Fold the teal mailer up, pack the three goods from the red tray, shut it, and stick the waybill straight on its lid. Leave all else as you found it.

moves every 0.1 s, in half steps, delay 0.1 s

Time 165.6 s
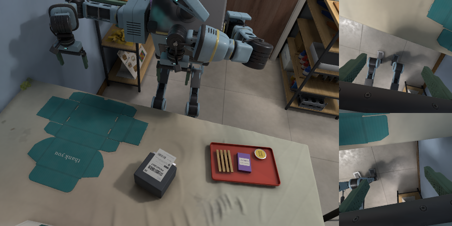C550 R399689474501600499401501514110e389654550 L516673437500600500401500514110e592629434

hold
R500498500 L500496500
R500490500e498498499 L500490500e497504498
R500480500e500494497 L500480500e497502498
R500470500e500486497 L500470500e496494499
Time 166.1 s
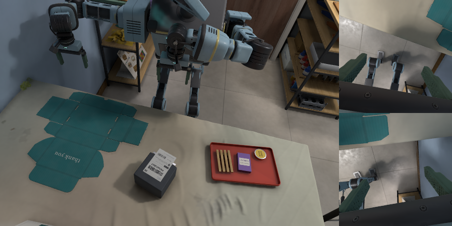C550 R399688474501600499401501514110e389654549 L516672437500600500401500514110e592629434

R502464501e498482496 L500462500e494488501
R501460498e499480494 L499458502e494482501
R501458498498500499500e498472496 L500458500e496476502
R500456500e500464500 L500458500e498470503
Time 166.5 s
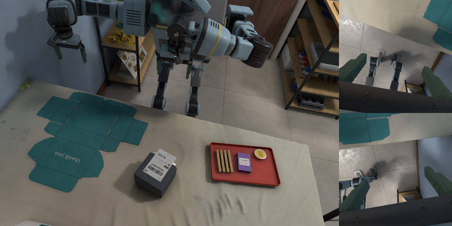C550 R399679474501600499401501514110e389650548 L516663438500600500401500514110e591627434

R500458500e500460500 L500456500497500500500e499468504
R500454500e500460497 L500454500e496466505
R500456500e500462497 L500456500500500500500e496466505
R500456500e500462497 L500458500e496466505
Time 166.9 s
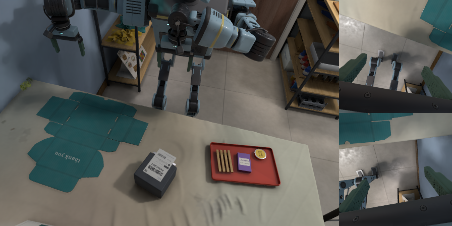C550 R399669475501600498401501514110e389642548 L516653438500600499401500514110e591620435

R500460500e500462497 L500460500e498466506
R500464500e500466500 L500464500e499470504
R500470500e500470500 L500468500e498474503
R500464497e500466500 L500464500e498470506
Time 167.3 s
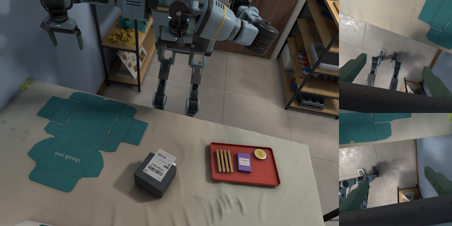C550 R399661475501600499401501514110e389634548 L516645438500600499401500513110e590613436

R501466498e500468500 L500466500e499472504
R500468500e500472500 L500468500e498472503
R500468500499500502500e500470503 L500468500e499472504
R500464500e500464503 L499464502e498470506
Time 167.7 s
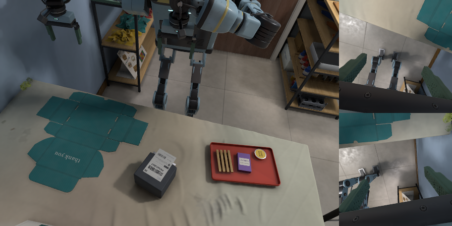C550 R399654474501600498401501514110e388628547 L516638437500600499401500513110e590607437

R500466500e500462503 L500466500497500500500e499468507
R500464500e500462503 L500464500e499468507
R500468500e500464503 L502466501e499470507
R500470500e500466503 L500468500e500470510
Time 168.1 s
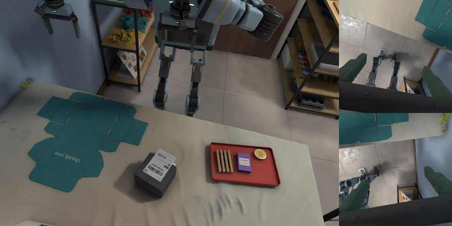C550 R399646474500600498401500514110e389620548 L516630438500600498401500514110e590600438

R500468500498500499500e500464503 L500470500e500470510
R501462498e501458506 L500464500e499466512
R502460501e501452506 L500460500e499462514
R502460501e501446506 L500460500e499462517
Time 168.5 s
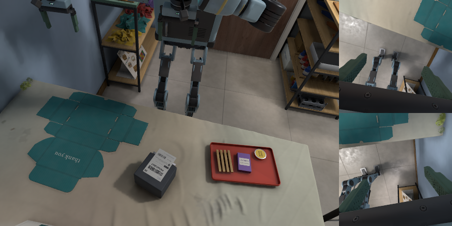C550 R399640474501600497401501514110e389611548 L516624438500600498401500514110e589593440

R500460500e502440507 L499460502e500460520
R500460500e502434507 L499460502e498460522
R500464500e504430508 L500464500e497464523
R500474500e504428508 L500472500e498470526
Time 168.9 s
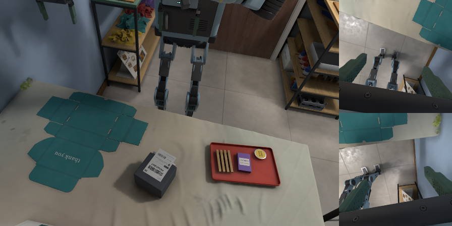C550 R399630475501600497401501514110e389599550 L516613438500600498401500513110e589585444

R500482500503498500500e504434508 L500484497503500500500e496480525
Re503452502 L500496497e496498515
R500504500503500500500 L500506497503500500500e496514502
L500504497
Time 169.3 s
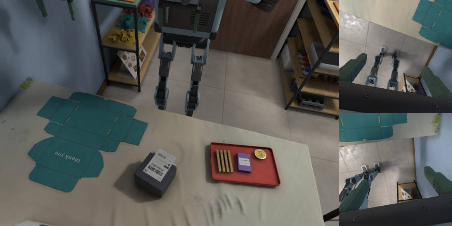C550 R399627475501600499401501514110e390585551 L516611438500600500401500514110e588580449

hold
R500494500
hold
E504500
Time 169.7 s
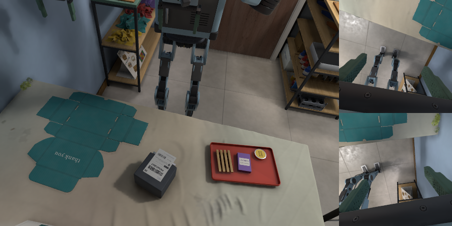C550 R399627474501600499401501514110e390585551 L516612437500600500401500514110e588582449

E523501
E554503
E588506
E614507
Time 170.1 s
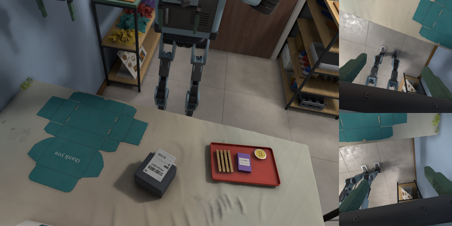C550 R399627474501600499401501514110e390585551 L516611437500600500401500514110e588582449

E624508
E616507
E590506
E554503
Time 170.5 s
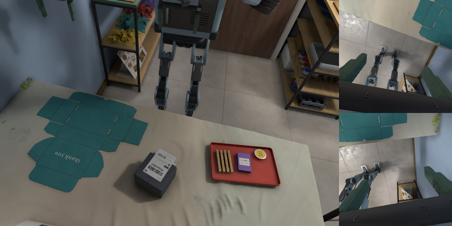C550 R399627474501600499401501514110e390585551 L516611437500600500401500514110e588582449

hold
hold
hold
hold
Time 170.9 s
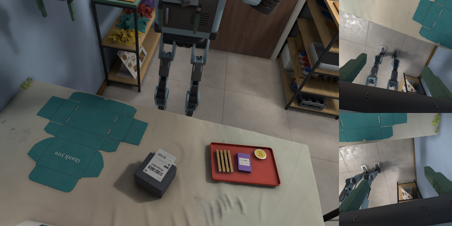C550 R399627474501600499401501514110e390585551 L516611437500600500401500514110e588582449

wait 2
R500500500
R496504501
R492510503500502500500
R485520508498504500500
R479532511498506500500
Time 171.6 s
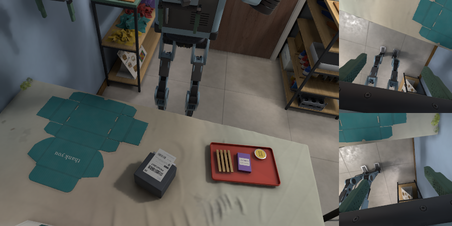C550 R398629475501600499401501515110e390586551 L516611437500600500401500514110e588582449

R475544512498508500500
R476554514498508502500
R478564513496508501500e505562521
R485576508496508501500e509578517
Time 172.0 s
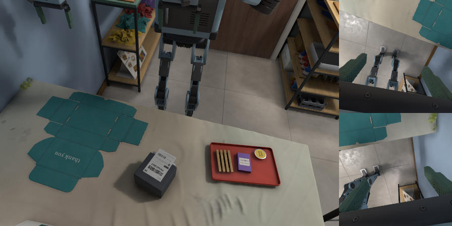C550 R392639478500600497402501520110e390594555 L516611437500600500401500514110e588582449

R494586503496506499500e514588510
R508592497496502499500e519592503
R521598489496500499500e526598496
R537598476496498499500e532600485
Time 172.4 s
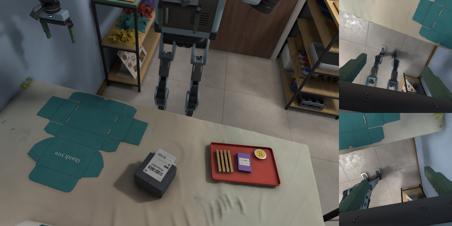C550 R391655479501600495403502524110e393612558 L516611437500600500401500514110e588582449

R553592462494494499500e539598474
R568588454492490499500e543592465
R584578441490488501500e551588458
R595564434490486501500e555580450
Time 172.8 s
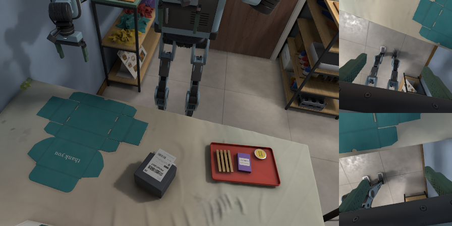C550 R403678470503600490402504519110e401633553 L516611437500600500401500514110e588582449

R605550428488484502500e558572443
R608536426486482502500e558562441
R607520426486480502500e556552441
R605510428486482502500e554542442
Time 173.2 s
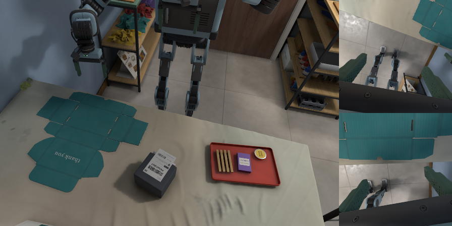C550 R426688455503598482400504507110e413649541 L516611437500600500401500514110e588582449

R596500438486484504500e551532448
R587492445486484504500e546524455
R574490455486486502500
R558492467490490501500
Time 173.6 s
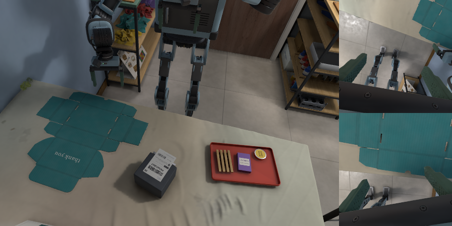C550 R443688443503597475400502495110e424656528 L516611437500600500401500514110e588582449

R541492478492494501500
R522494487496496501500
hold
hold
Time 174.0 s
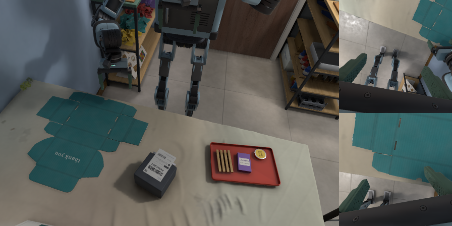C550 R453687437503595469401500490110e428657524 L516611437500600500401500514110e588582449

hold
hold
L519548507494496501482e538496497
L540598514488490500463e570504494
L553618517486488500500e572530496
